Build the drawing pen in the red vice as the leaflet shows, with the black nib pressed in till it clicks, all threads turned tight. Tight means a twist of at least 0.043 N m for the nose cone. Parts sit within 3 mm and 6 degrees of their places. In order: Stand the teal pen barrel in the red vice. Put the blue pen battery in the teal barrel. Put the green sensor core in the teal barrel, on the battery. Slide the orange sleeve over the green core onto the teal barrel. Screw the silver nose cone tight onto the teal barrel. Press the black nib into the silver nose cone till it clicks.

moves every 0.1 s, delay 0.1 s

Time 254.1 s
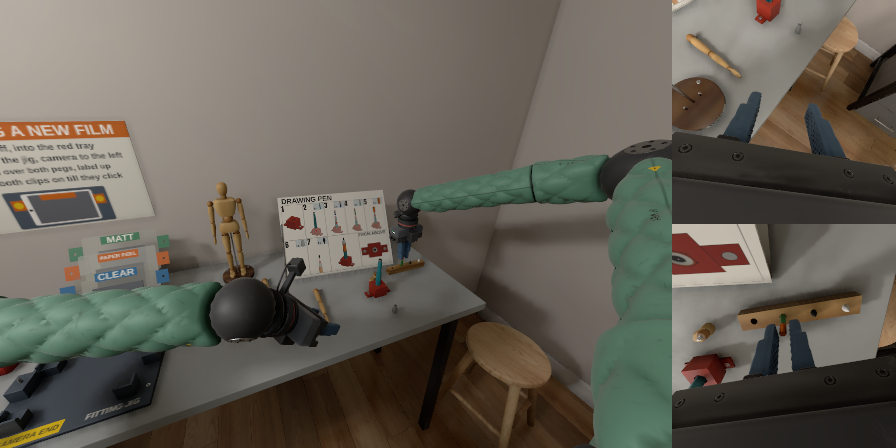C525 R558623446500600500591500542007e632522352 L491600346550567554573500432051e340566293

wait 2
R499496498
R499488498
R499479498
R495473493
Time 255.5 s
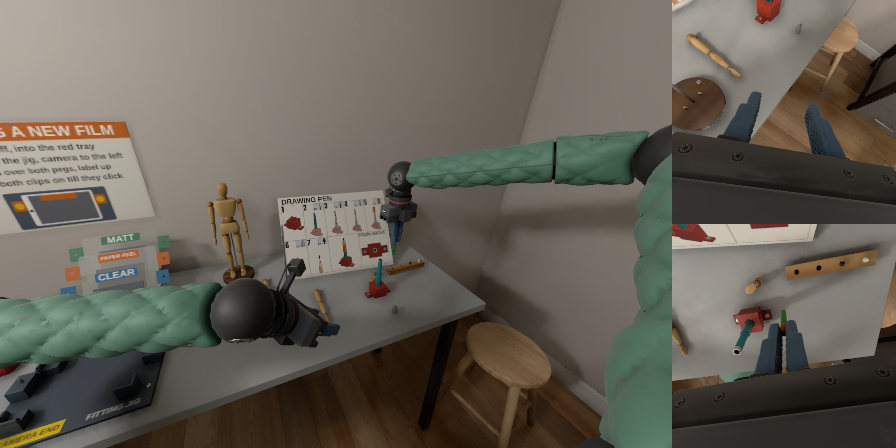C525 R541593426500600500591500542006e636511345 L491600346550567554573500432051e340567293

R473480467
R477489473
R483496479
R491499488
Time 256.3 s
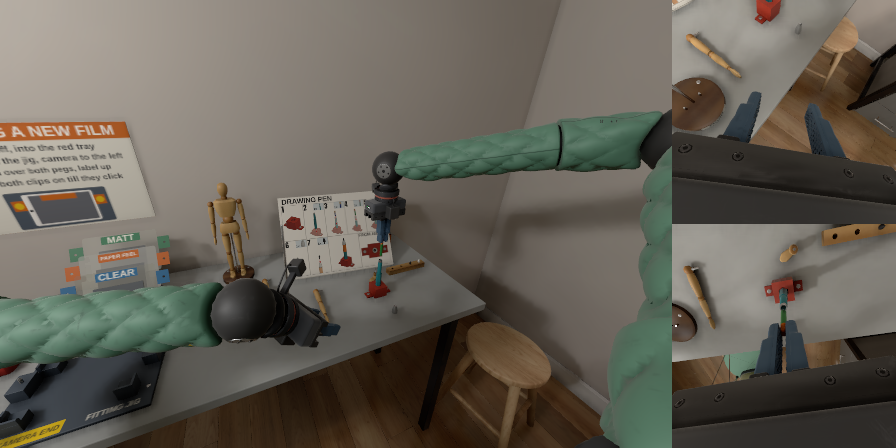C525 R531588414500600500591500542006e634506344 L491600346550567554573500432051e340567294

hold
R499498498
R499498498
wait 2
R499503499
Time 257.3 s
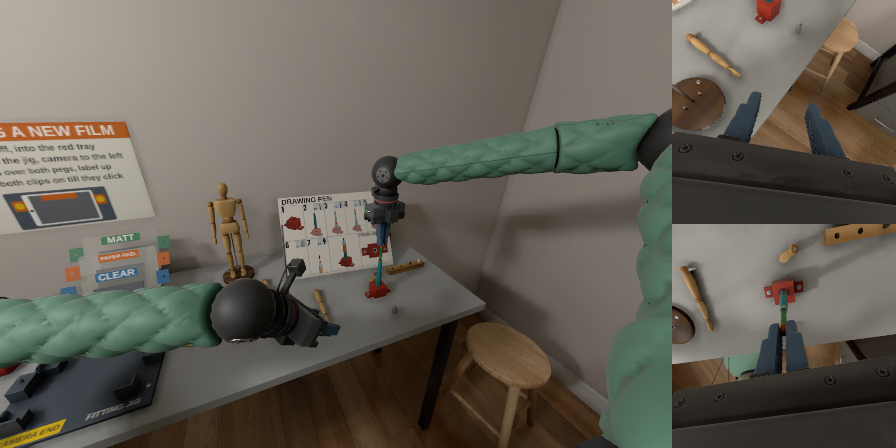C525 R531592414500600500591500542006e633507345 L491600346550567554573500432051e340567293

R499513498e496508508
R500517499
R500519499
R500517498
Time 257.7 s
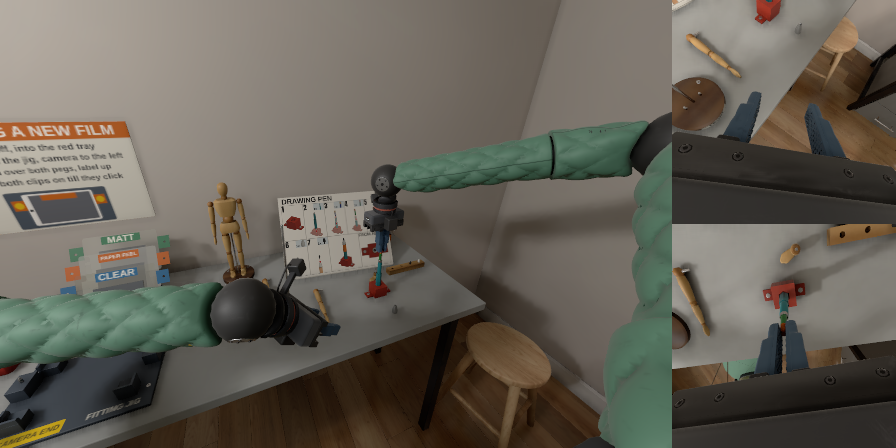C525 R531600414500600500591500542006e633510347 L491600346550567554573500432051e340567293

R500512498
hold
R499500499
hold
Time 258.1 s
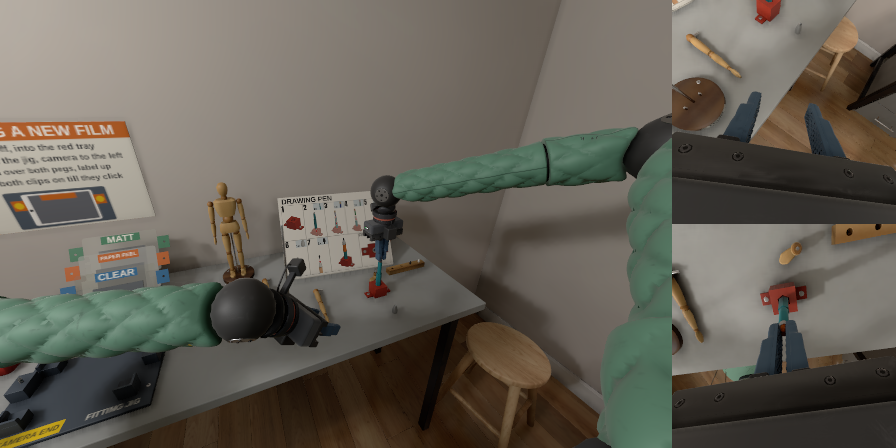C525 R531604414500600500591500542006e632511348 L491600346550567554573500432051e340567293

hold
R500498499500500500516
hold
hold
R500498498
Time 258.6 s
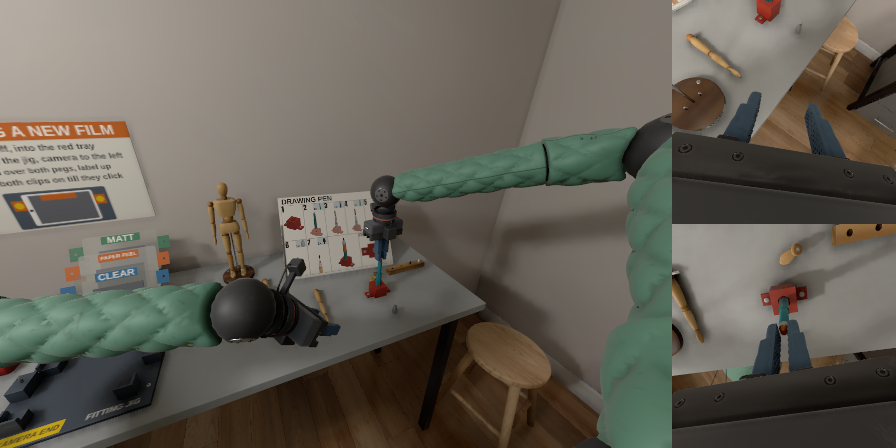C525 R531604414500600500591500542022e632511348 L491600346550567554573500432051e340567293

hold
R500493498
R501489500
R508488507502500501500
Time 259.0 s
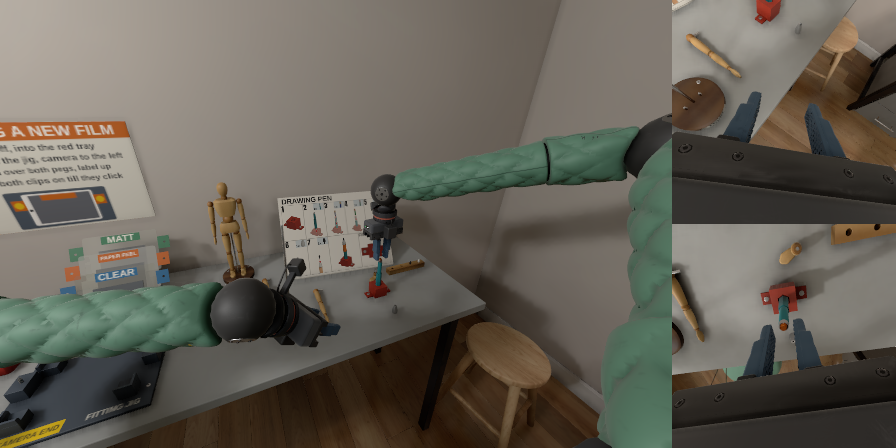C525 R531601414500600500591500542022e633511347 L491600346551567554573500432051e340567293

R517490516503500501500
R529490526504499502500
R535491533504499502503
R538492537505499502500
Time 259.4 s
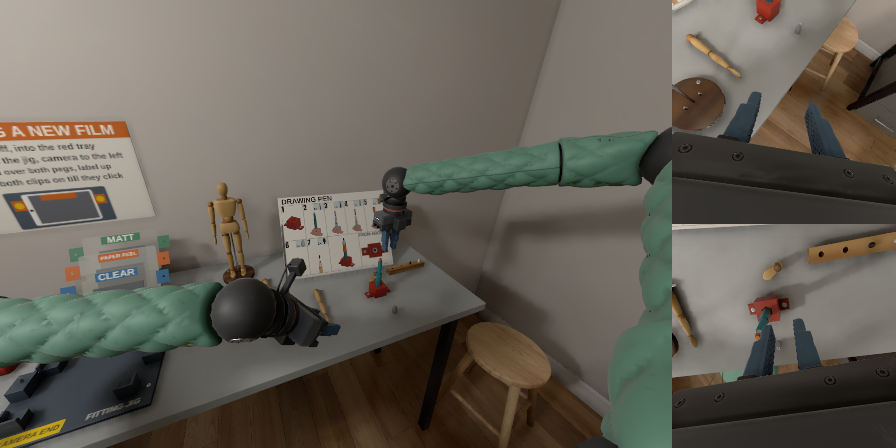C525 R544598427497600505590501543022e639515343 L491600346550567554573500432051e340567294

R538491538506499502504e509515498
R536492540506499502500e505513501
R532493542505499502500e498507505
R527494545505500502500e491504511
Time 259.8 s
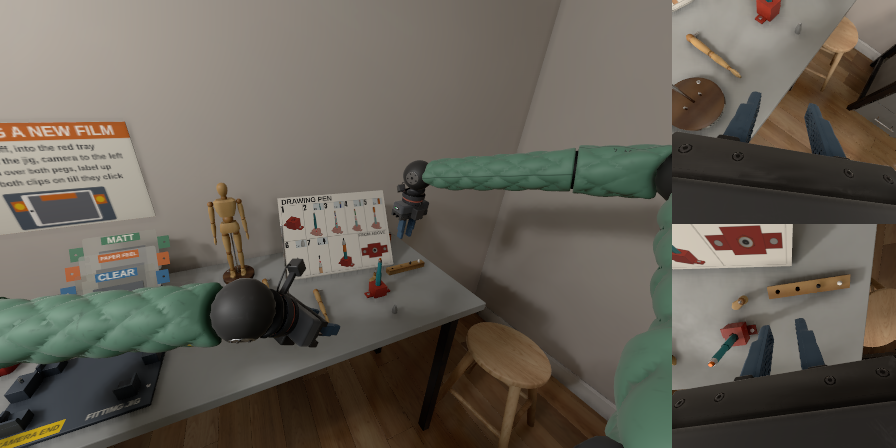C525 R559596446493599513589501545026e643520341 L490600346550567554573500432051e339567293

R525495548506500502500
R520496549506499502503
R517497551506499502500
R515498552506499502500
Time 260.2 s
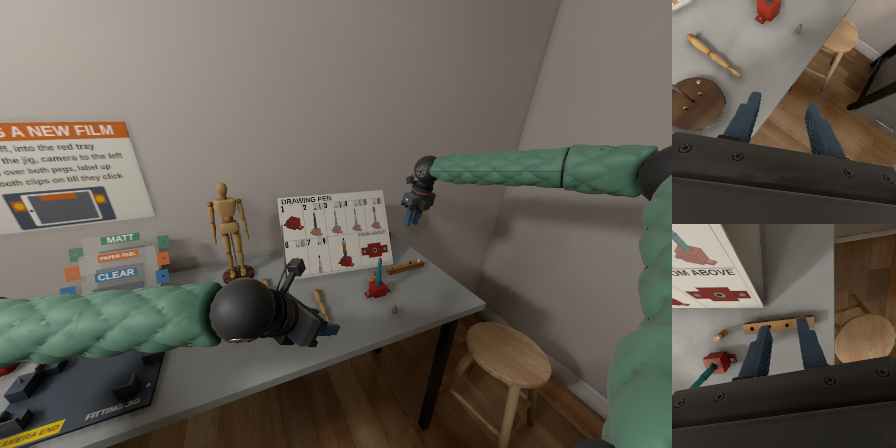C525 R567595465490598519589500546029e638521346 L490600346550567554573500432051e339567293

R513500552506499502500
R508506552506499503500
R501515548507499503503
R490526540507499503500e463512532
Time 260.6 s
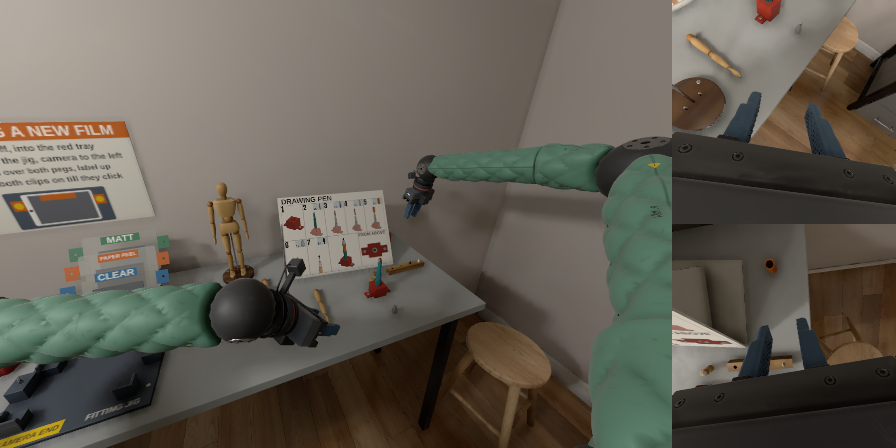C525 R571600489485595528588500547032e628522356 L490600346550567554573500432051e339567293

R480535532507499503500e460509531
R473538523506499503500e459507529
R472539517506500502500e463513526
R475534512505500502500e468516523
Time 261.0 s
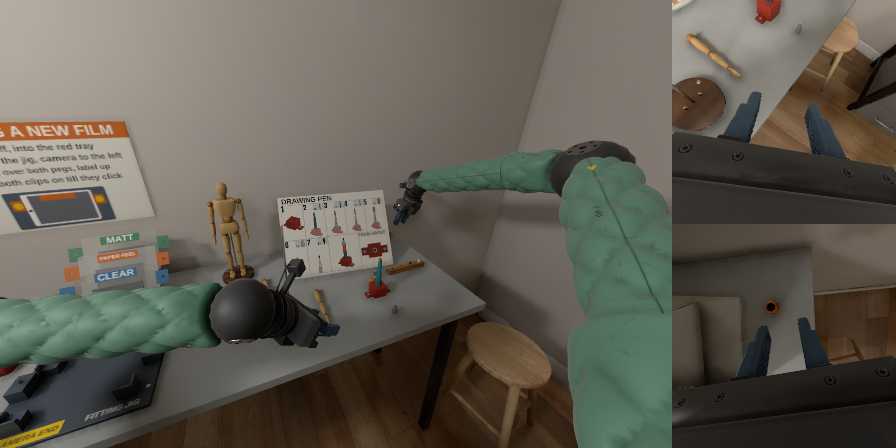C525 R562616499481592534588500548032e614525366 L491600346550567554573500432051e340567293

R482525508503500502500e471512519
R489513503502500501500e478508514
Re486507509
R499497498
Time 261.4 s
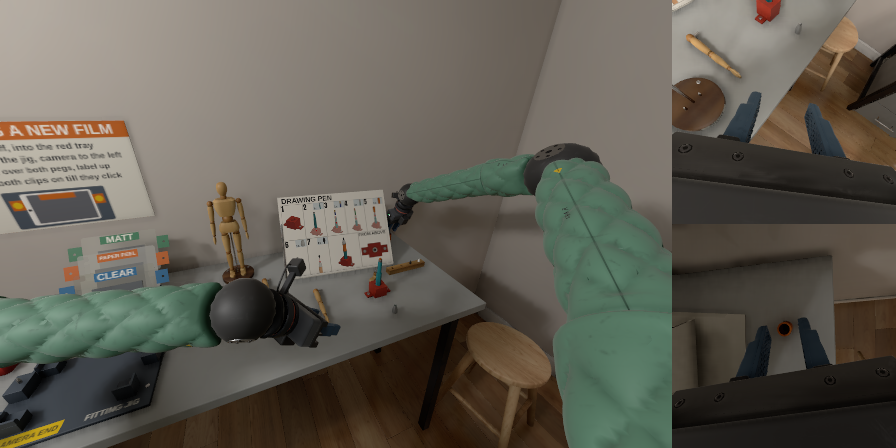C525 R557623502480591537588500548032e609525369 L491600346550567554573500432051e340566293

hold
hold
hold
R500507498
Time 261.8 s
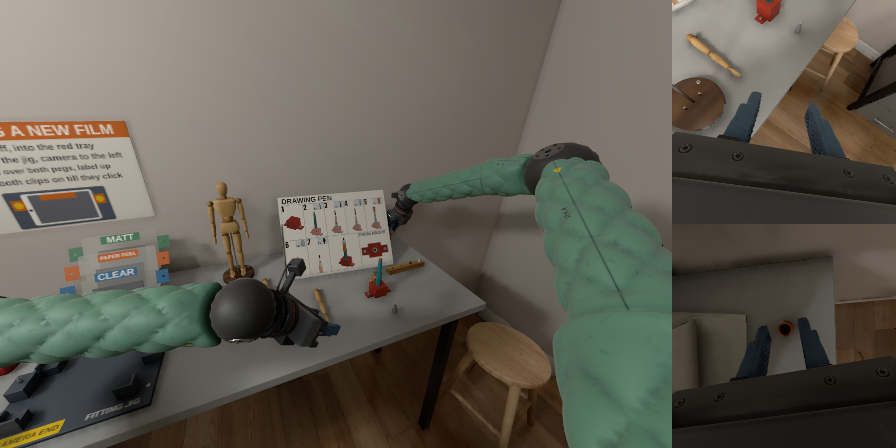C525 R557623502480591537588500548032e608525369 L491600346550567554573500432051e340566293

R500515497
R500516498
R500511499
R500505498
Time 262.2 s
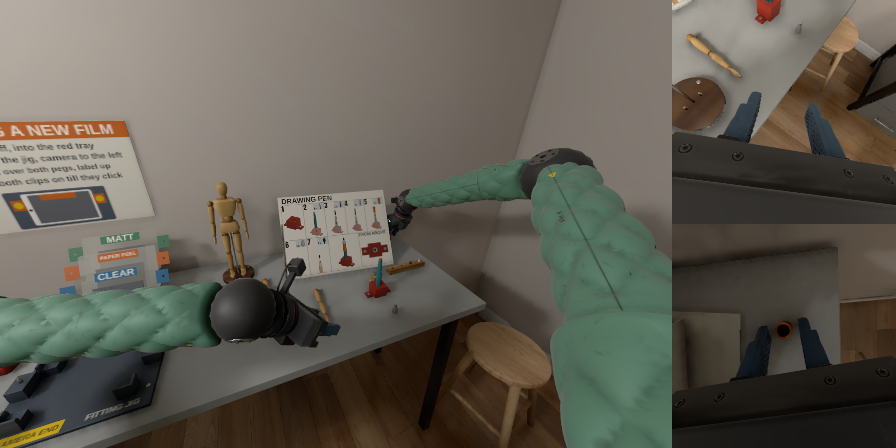C525 R557630502480591537588500548032e608528370 L491600346550567554573500432051e340566293

hold
hold
R499497498500500500477
hold
